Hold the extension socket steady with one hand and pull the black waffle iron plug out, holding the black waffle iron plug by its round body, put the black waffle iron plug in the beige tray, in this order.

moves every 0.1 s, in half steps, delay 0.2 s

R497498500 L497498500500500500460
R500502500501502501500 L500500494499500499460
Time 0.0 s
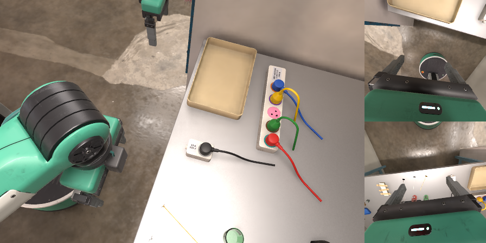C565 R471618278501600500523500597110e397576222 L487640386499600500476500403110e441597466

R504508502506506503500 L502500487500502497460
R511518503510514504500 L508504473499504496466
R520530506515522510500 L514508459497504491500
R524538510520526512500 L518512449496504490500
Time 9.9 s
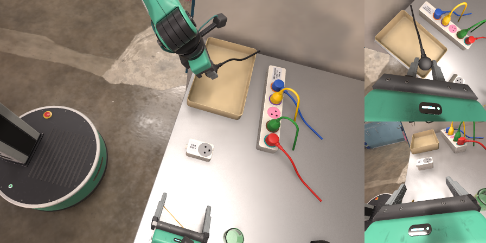C565 R510673270524544587596501473108e404633225 L527658362549586514528500404034e455604436

R497496503499500499500 L497588500500498500500
L497574500
L499552501
L497532500
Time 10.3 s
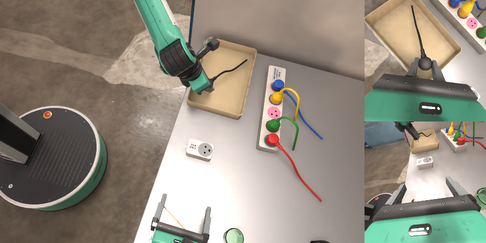C565 R510673270524544587596500473108e404633225 L527678363547586520539500408034e456613432

L497516500
hold
hold
hold
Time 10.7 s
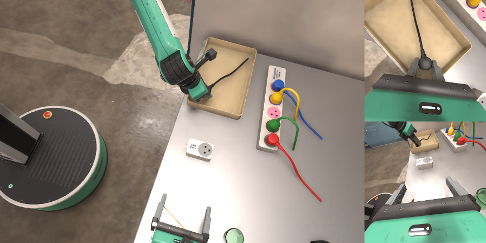C565 R510673270524544586596500473108e404633225 L527687363547586520539500408034e456617431

hold
L499498501500500500522
hold
hold
hold
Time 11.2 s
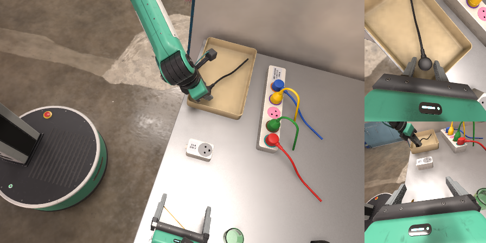C565 R510673270524544586596500473108e404633225 L527687363547586520539500408056e456617431

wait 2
L497496500
L494486500
L490470498
L485448495
L479430490
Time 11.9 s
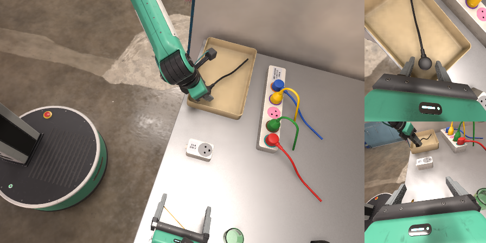C565 R510673270524544586596500473108e404633225 L527685363547586520539500408056e456617432

L473418484
L471418481
L471426478
L474440478
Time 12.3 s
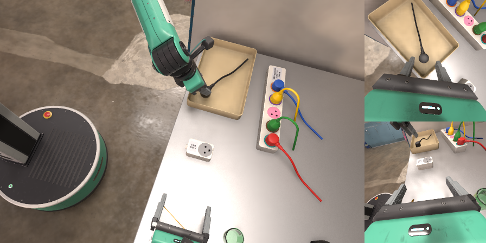C565 R510673270524544587596500473108e404633225 L522670360548586520539500408056e456610433

L481458483
L488474487
L493488496
L497494500
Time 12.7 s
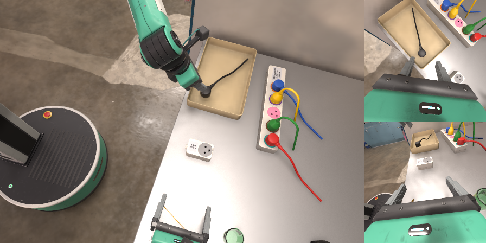C565 R510673270524544587596500473108e404633225 L517659355547586520539500408056e456604431

hold
hold
hold
hold
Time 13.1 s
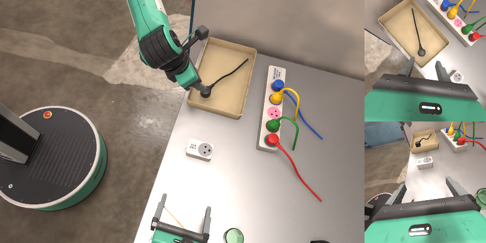C565 R510673270524544586596500473108e404633225 L517658355547586520539500408056e456603431

hold
hold
hold
hold
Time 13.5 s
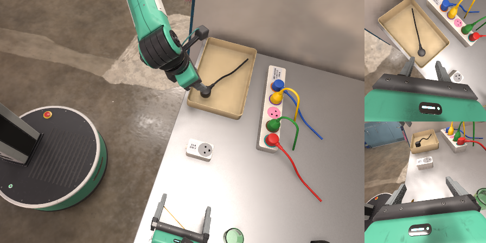C565 R510673270524544586596500473108e404633225 L517658355547586520539500408056e456603431

done
